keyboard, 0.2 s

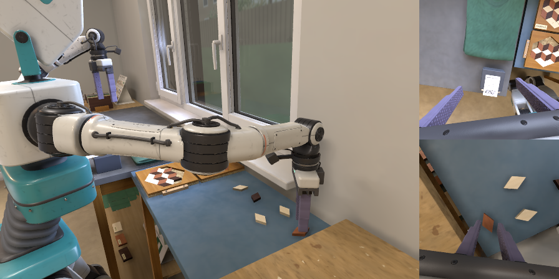R 222 469 625, 0 100 0, 17 0 99, 40. L -473 189 1204, 0 100 0, 69 0 -72, 128. Base. Camera 505, -2 33 94, 100 6 0

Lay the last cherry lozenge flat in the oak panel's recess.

R> d1 f1
